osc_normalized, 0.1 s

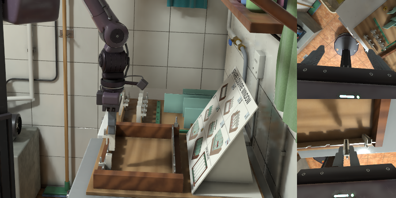R 28 -539 140, 0 0 -100, -70 -72 0, 13. L 482 37 478, 0 0 -100, 0 -100 0, 110. Base. Camera -783 -1547 669, 65 69 -32, 73 -68 4

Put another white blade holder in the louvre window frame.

[-0.001, -0.005, -0.017, 0.000, 0.000, 0.000, 1.00, 0.000, 0.000, 0.000, 0.000, 0.000, 0.000, -1.00, 0.000, 0.000, 0.000]
